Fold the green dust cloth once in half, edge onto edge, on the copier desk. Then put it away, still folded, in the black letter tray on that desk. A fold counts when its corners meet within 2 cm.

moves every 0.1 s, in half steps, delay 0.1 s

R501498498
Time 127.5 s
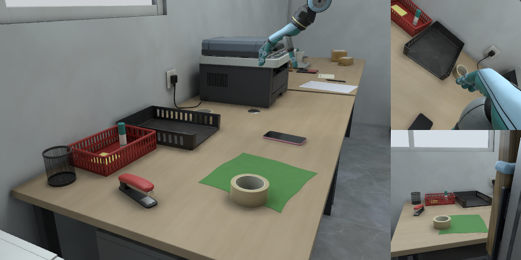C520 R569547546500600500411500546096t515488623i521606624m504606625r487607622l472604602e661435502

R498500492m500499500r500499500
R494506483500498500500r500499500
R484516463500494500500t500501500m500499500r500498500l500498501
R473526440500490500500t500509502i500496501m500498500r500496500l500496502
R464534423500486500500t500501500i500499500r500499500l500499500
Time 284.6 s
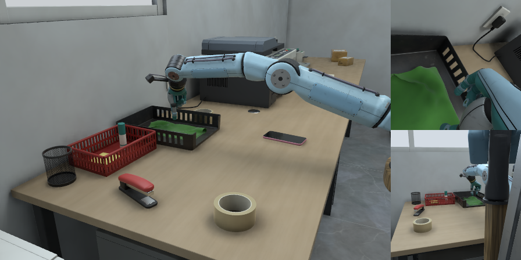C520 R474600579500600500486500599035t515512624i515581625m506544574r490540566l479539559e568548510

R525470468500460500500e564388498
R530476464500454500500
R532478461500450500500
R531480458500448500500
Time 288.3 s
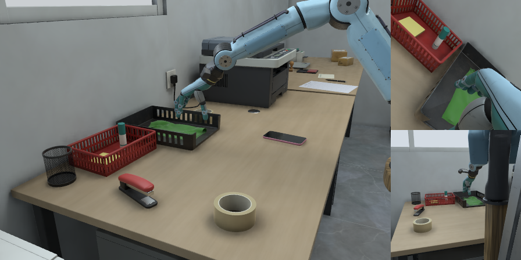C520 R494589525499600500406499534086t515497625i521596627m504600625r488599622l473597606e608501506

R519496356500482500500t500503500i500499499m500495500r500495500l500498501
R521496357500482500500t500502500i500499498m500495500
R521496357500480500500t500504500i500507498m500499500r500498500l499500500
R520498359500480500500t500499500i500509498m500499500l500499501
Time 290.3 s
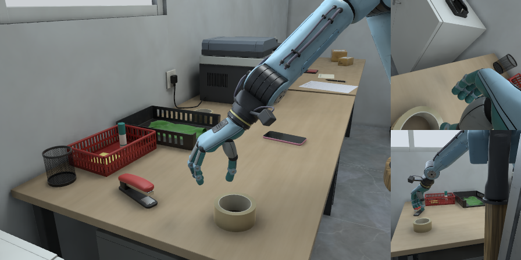C520 R507595422499600500401499487049t515515625i521579626m504578625r488578622l473580609e607493466

R504544489t500501500i500499500
Rt500501500
hold
hold
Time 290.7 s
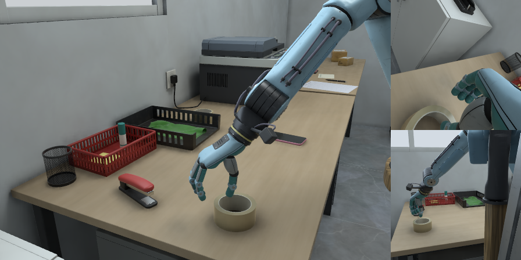C520 R508601420499600500401499487046t515516625i521578626m504577625r488578622l473580609e605495463

hold
Rm500501500
hold
R502506501t500502500i500498500m500499500r500498500l500498500
R502518501t500508499i500495499m500497500
R503536502t500503500i500496500r500497500l500497500
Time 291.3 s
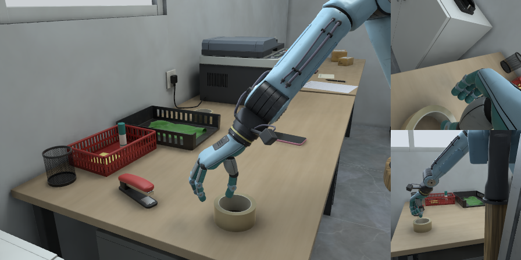C520 R508603420499600500401499487040t515520624i521575625m504576625r488576622l473578609e605495462

R504550500t500504499i500497499r500497500l500497500
R504556500t500511498i500493499m500497499r500496500l500496500
R503552499t500501500i500498500m500497500r500498500l500498500
R502538501t500505499i500497500m500498500r500498500l500498500
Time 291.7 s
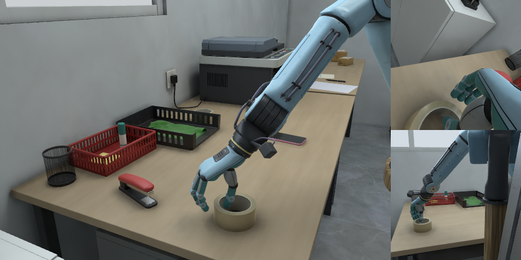C520 R508610421499600500401499487029t515527623i520570625m504573625r488573622l473575609e602497457

Rt501513497i500493499m500495499
R502508501t500497500i500501500m500499500
Rt499493501
Rt499491502i501501501m500499501r500497500l500497500
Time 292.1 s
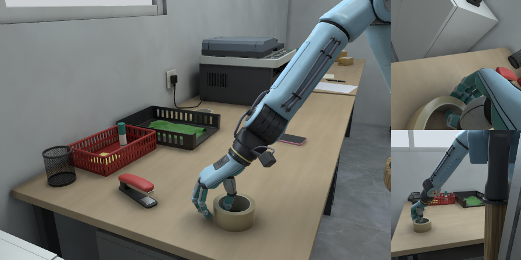C520 R508614421499600500401499487028t515527623i521569625m504570625r488572622l473574609e601498454

Rt500496501i500497500m500496500r500495500l500495500
Ri500496500m500495500r500495500l500495500
Rt500499500i500496500m500495500r500495500l500495500
Ri500496500m500496500r500495500l500495500
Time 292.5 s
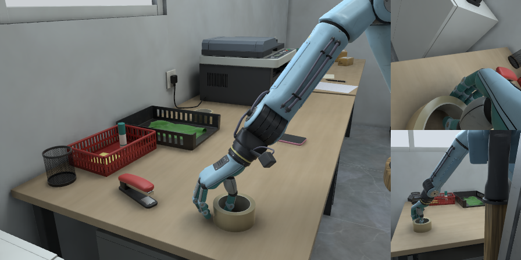C520 R508614421499600500401499487028t515523624i521566625m504566625r488566622l472568609e601498454

Ri500496500m500495500r500495500l500495500
Ri500496500m500495500r500495500l500495500
Ri500496500m500495500r500495500l500495500
R503498499i500496500m500495500r500495500l500495500
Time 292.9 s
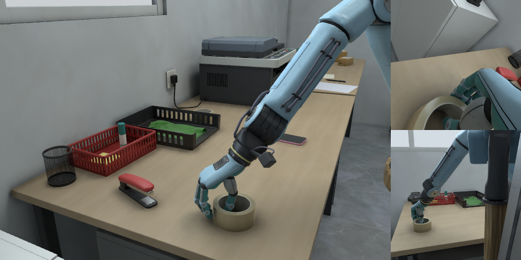C520 R508614421499600500401499487022t515523624i521560625m504559625r488559622l472561609e601498454

Ri500495500m500495500r500495500l500495500
Ri500495500m500495500r500495500l500495500
Ri500495500m500501500r500495500l500495500
Ri500495500r500495500l500495500
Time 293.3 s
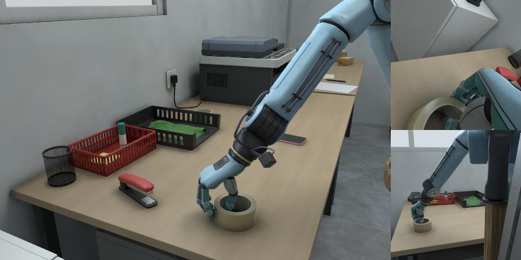C520 R508614421499600500401499487018t515523624i521556625m504555625r488554622l472556609e601498454

Ri500495500
Rt501509499i500497498m500496499r500497500l501497500
Rt502520496i499493496m500493498
Rt503529491i499489494m500490496
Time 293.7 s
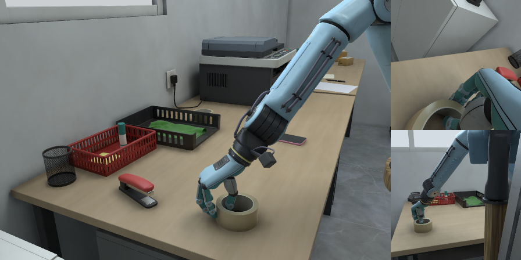C520 R508614421499600500401499487009t515529624i521552624m504554625r488550622l473552609e601498454

Rt503528490i499485494m500491497r500498500l500499500
Ri499482492m501491497l500498500
Ri498480491m501490496r500497500
Rt502527490m501490496l500498500
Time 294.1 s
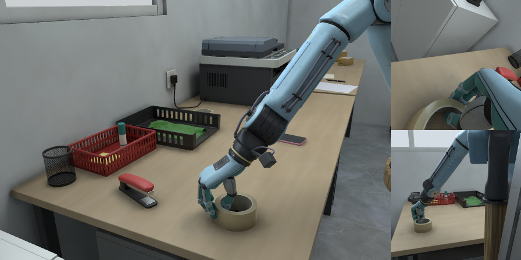C520 R508614421499600500401499487006t516531623i521552625m504552625r488548622l472550609e601498454

hold
Rt503528489
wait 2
R502488501
R502478501
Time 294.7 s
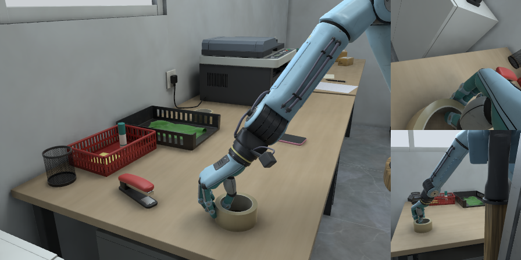C520 R508613421499600500401499487005t515531624i520552625m504551625r488547622l472549609e601498454

R502458504
R507444511
R518448533
R530462559
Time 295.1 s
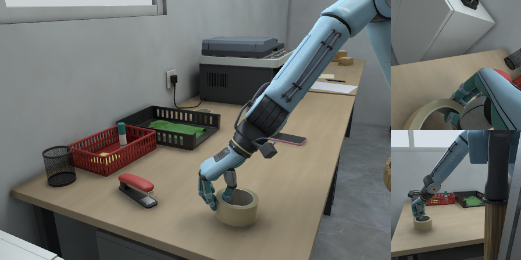C520 R509606423498600500401498487005t515531624i520552625m504550625r488547622l472549609e604495460

R540478579
R544488591
R545498589
R542506583
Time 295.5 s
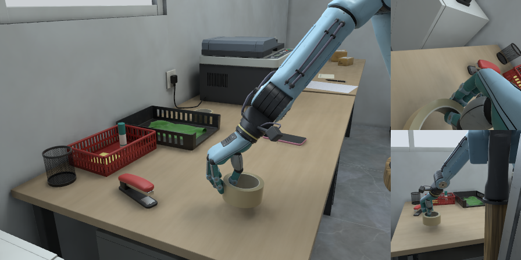C520 R515604436498600500401498487005t515531624i520552625m504550625r488547622l472549609e612491466

R531522562
R521536540
R510542518
R506538506
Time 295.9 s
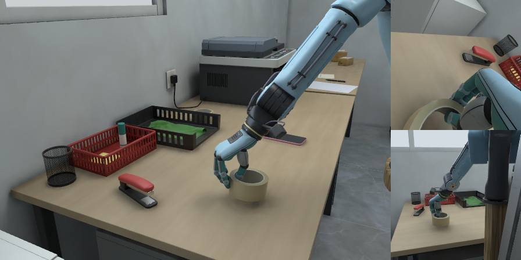C520 R518609444498600500401498487005t515531624i520552625m504550625r488547622l472549609e613491463

R504528500e489512428
R504520500e492510438
R503510499e496508459
Rt502527489m501491495e498504480
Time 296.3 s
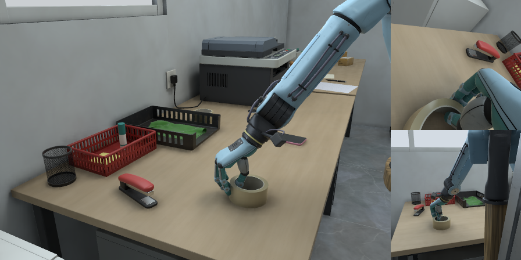C520 R519613444499600500401499487005t515531624i520552625m504550625r488547622l472549609e612492454

hold
R502500501
hold
hold
R503498499
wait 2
R500498500
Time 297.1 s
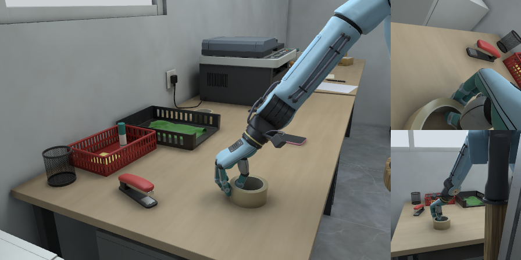C520 R519613444499600500401499487005t515531624i520552625m504551625r488547622l472549609e612492453

Rt501523492i499483493m500492496
Rt500510497i500493497m500497498
Rt500499500i499500500m501500500
Ri499501500m500501500r500501500l500501500
Ri499501500m500501500r500502500l500502500
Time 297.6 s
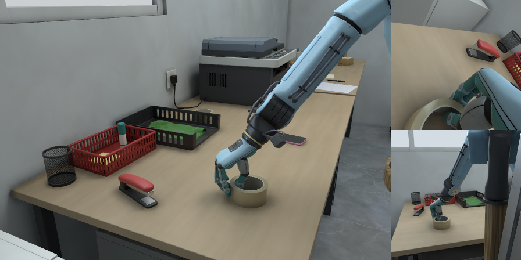C520 R519613444499600500401499487008t515529624i521553626m504551625r488547622l472549609e611492453

Rt500500499i500501500m500501500
Rt500499500i500502500m500503500r500503500l500503500
Rt500495500i500508499m500508500r500507500l500506500
Rt500492501i500513500m500513500r500516501l500513500
Rt500491501i500514500m500513500r500517501l499518500
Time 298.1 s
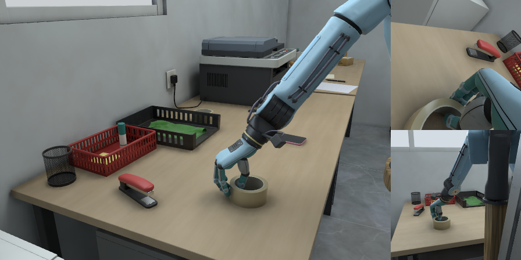C520 R519613444499600500401499487020t515525624i520560625m504559625r488555622l472556609e611492453

Rt500492500i500512500m500513500r500517500l500514500
Rt500497500r500511499l500509500
Rl501507500
Rt500502500i501501500
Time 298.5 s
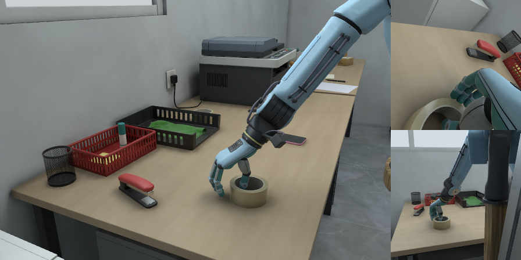C520 R519613444499600500401499487038t515518624i520572625m504572625r488572622l472571609e611492453

Rt500503500
R505492499
R509486501t499500500i500501500m500501500r500501500l500501500
R511482502t500499500e513490538
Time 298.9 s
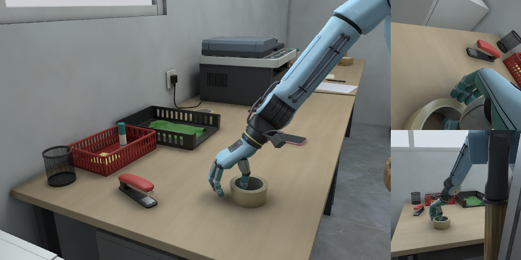C520 R519613444499600500401499487036t515521624i521572625m504572625r488573622l473575609e612492454

R508478502e510490562
R504472500e509490575
R500470500e510492573
R501470498e510494562
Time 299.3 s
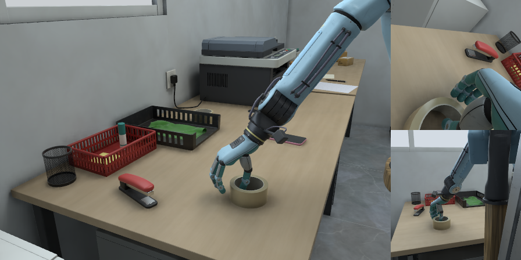C520 R520609445499600500401499487038t515520624i521573625m504573625r488574622l473575609e614490464

R501470498
R502464501t500499500i500502500m500502500r500502500l500502500
R501446505
R503424515t500498500i500503500m500503500r500502500l500503500e544486547
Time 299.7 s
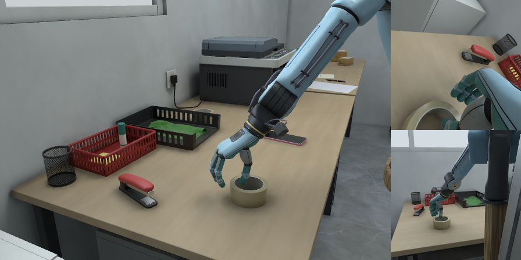C520 R520605445499600500401499487039t515520624i521574625m504574625r488575622l473576610e616489472

R502400532t500495500i500505500m500505500r500505500l500505500e560482544
R502390545t500497500i500502500m500502500r500502500l500502500e568480538
R501388554t500495500i500504500m500504500r500505500l500504500
R502398552t500498500i500501500m500501500r500501500l500501500
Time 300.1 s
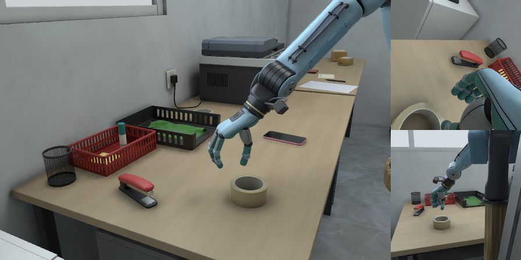C520 R519587451498600500401498487048t515516624i521578625m504578625r488579622l472581610e626487479

R503418543t500495500i500505500m500505500r500505500l500505500
R502442529t500495500i500505500m500505500r500505500l500505500
hold
R501484505
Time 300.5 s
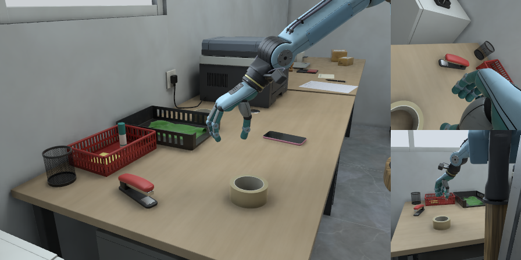C520 R519577457498600500401498487057t515511624i521583625m504583625r488584622l472586610e632485481

hold
R502496501
hold
hold
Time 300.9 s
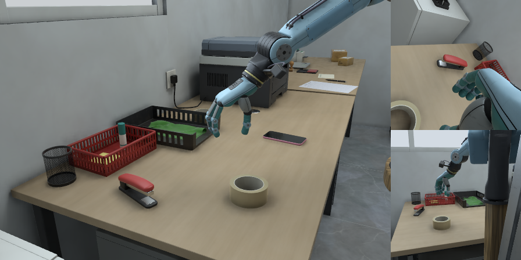C520 R520576457499600500401499487060t515510624i521584625m504584625r488585622l472587610e632485481

hold
hold
hold
hold
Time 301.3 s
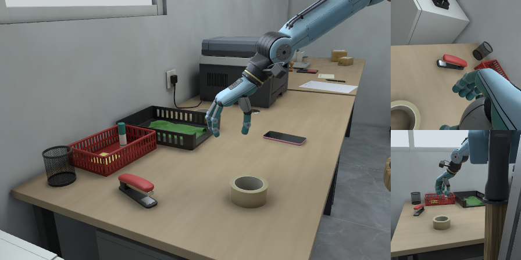C520 R519576457499600500401499487060t515510624i521584625m504584625r488585622l472587610e632485481

hold
hold
hold
hold
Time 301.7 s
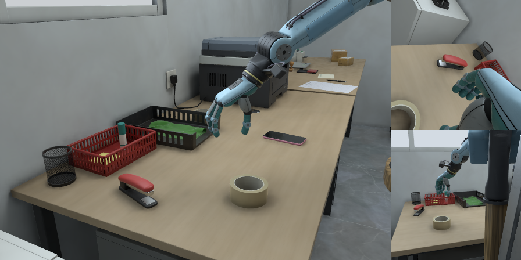C520 R519576457499600500401499487060t515510624i521584625m504584625r488585622l472587610e632485481

done
